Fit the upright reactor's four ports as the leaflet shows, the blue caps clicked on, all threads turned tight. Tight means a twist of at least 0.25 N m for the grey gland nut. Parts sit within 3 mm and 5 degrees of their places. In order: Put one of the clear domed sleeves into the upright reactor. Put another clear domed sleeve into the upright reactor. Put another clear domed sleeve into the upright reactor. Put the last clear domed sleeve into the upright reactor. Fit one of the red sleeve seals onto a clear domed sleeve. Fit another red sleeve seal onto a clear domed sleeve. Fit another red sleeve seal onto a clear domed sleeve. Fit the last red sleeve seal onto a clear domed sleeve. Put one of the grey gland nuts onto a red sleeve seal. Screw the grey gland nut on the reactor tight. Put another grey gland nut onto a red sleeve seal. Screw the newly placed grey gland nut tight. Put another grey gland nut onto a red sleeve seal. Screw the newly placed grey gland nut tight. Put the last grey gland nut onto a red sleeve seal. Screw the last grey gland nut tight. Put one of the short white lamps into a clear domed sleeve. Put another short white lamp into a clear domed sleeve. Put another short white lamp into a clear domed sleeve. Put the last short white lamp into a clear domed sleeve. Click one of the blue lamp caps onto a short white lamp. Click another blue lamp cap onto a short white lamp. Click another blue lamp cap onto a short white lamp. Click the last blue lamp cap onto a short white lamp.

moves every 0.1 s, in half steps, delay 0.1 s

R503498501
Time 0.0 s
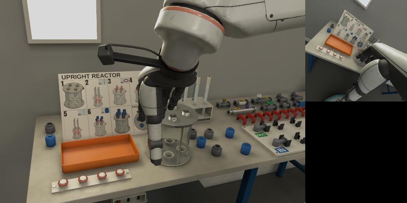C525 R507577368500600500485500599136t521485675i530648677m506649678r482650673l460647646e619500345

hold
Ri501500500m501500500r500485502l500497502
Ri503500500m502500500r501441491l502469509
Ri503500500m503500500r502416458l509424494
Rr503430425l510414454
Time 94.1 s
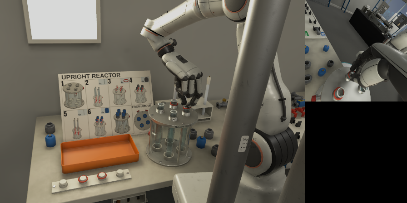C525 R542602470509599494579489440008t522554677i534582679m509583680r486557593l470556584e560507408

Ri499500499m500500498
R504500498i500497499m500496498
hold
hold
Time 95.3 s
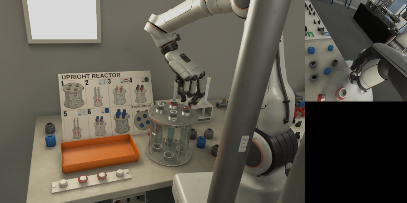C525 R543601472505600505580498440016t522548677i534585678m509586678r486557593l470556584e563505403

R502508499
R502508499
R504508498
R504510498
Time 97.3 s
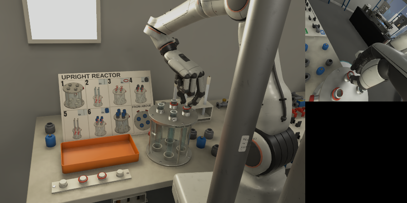C525 R543602469505599491580490441016t522548677i534585678m509586678r486557593l470556584e561506408

R502504499499500503500
R504510498500500504500
R504510498
R502506499
R502506499
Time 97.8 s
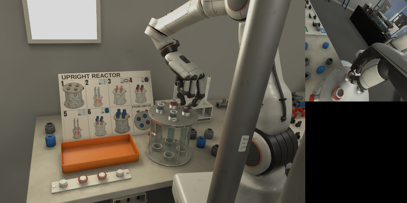C525 R543603469504600491580492441016t522548677i534585678m509586678r486557593l470556584e561506408

R502508499
R502510499
R502510499m500500501
R504514498t500499500
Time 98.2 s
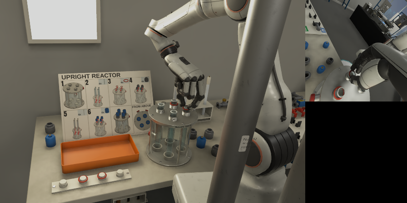C525 R543605469504600491580492441015t521549677i534585678m509585677r486557593l470556584e561507408

R502516499
R502516499498500501500
R502518499
R502520499i499498500m500499501
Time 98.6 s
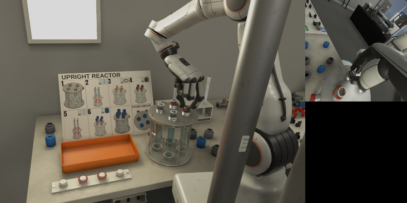C525 R543606469503600491580492441017t521548677i534586678m509585678r486557593l470556584e561507409

R503520496
R504518498i499497499
R502518499
Rt500502500i500498499
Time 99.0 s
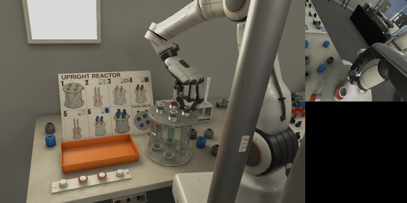C525 R543607469503599491580492441017t521546677i533585679m509584677r486557593l470556584e560507409

hold
Rt500503499
Rm500501502
Rt500500499i500501499m500504502
R501512497t500494499i500508499m500511502
R501506497501498502500t500489499i500513499m500517502
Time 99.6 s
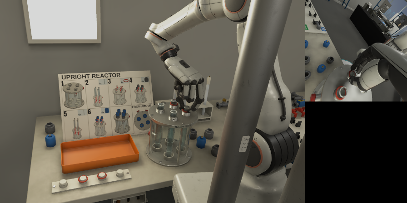C525 R543608469503599490580491441020t521546676i534587677m509585676r486557593l470556584e560507410

R501502497501496502500t500487500i500512500m500519503
R504498498t500493501i500505501m500515503
R502492499502498499500t500499501m500500499
R502490499502498499500m500495499
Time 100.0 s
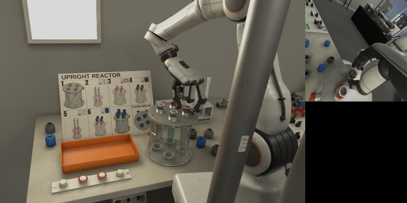C525 R543608469503599490581492442046t521534676i534598678m509604679r486557593l470556584e560507409

R501484497505498502500m500494499
R503474496509500504500
R504470496512500505500
R504472496512500505500
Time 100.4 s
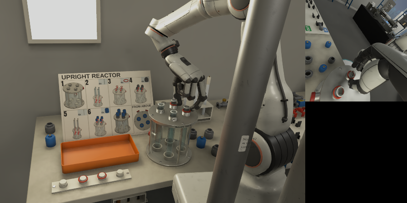C525 R543604469502600495582496443041t521535677i534597678m509597678r486557593l470556584e562506406

R503484496
R502494499503500501500
hold
hold
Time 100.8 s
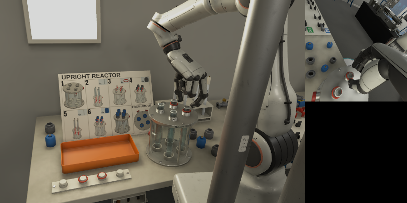C525 R543601469500600500582500443041t521535677i534597678m509597678r486557593l470556584e565504401

hold
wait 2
R493486495500498500500t500498500i500502500m500502500
R479474486500496500500
R456480470500494500500
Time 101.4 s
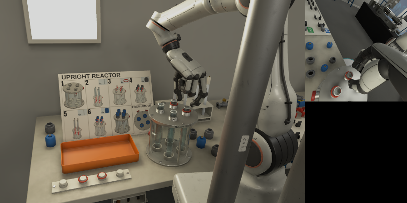C525 R540598468500600500583500444043t521534677i534599678m509599678r486557593l470556584e565503400

R435494459500494500500
R420500451500494500500
R414502449500492500500
R413504447498492501500
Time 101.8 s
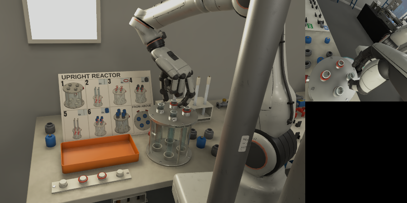C525 R526598459501600500585500448044t521534677i534599678m509599678r486557593l470556584e562504399

R412504445499492503500
R412502445499492503500
R414502449499492503500
R414508449499492503500
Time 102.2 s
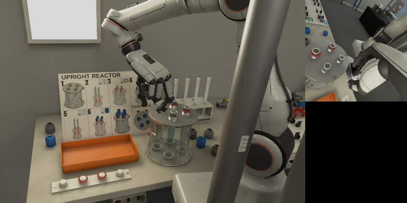C525 R504598446501600500589499454045t521534677i534599678m509599678r486557593l470556584e552506399

R415514446499492503500
R419522449499492503500
R420532452497492504500
R424548455497490504500
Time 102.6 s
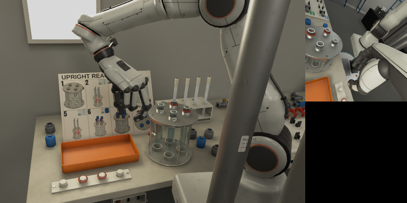C525 R486604435502600500591499460045t521533677i534599678m509599678r486557593l470556584e541511399

R432560458500490504500
R444572463500490504500
R453582472500488504500
R465590479499490503500
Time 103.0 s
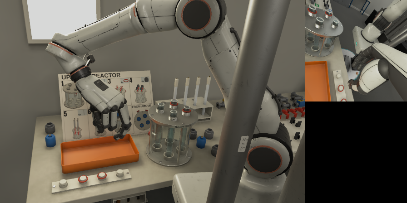C525 R473617427501600500594499466045t521533677i534599678m509599678r486557593l470556584e531516399

R477594485499490503500
R485596492500490504500
R494592496498492505500
R499572498497494504500
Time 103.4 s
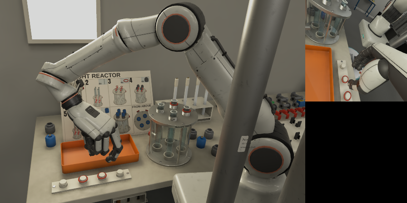C525 R468640424501600500596499474045t521533677i534599678m509599678r486557593l470556584e519525400

R502548499499496503500
R503524501
hold
hold
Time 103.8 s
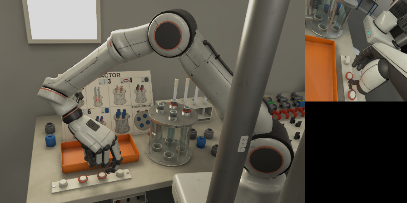C525 R468647424501600500597500475045t521533677i534599678m509599678r486557593l470556584e517528400

hold
hold
hold
R503498501
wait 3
R502512499
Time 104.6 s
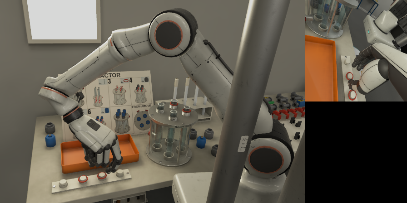C525 R468647424500600500597500475045t521533677i534599678m509599678r486557593l470556584e517527400

R503524496
R503532496
R503534496
R503530496
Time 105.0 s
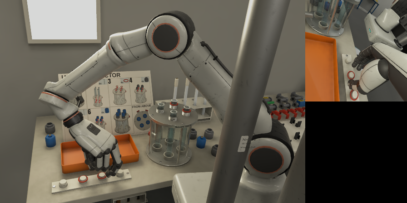C525 R468652424500600500597500476045t521533677i534599678m509599678r486557593l470556584e516529401

R502522499
R503510501
R503502501
hold
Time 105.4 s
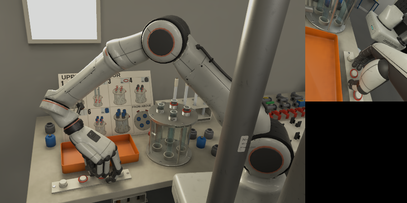C525 R468657424500600500597500476044t521534677i534599678m509599678r486557593l470556584e514532401

Rt500504500i500497500m500497500
Rt500506500i500492500m500495500
Ri500494500m500495500
Rt500505500i500495500m500495500
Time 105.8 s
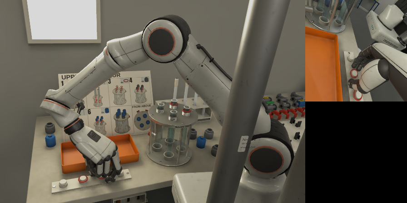C525 R468657424500600500597500476035t521538677i534593678m509595678r486557593l470556584e514531401

Rt500505500i500496500m500495500
Rt500505500m500496500
Rt500504499m500498499r500500499l501500499
Rt500504499m500499499r500501497l501500497
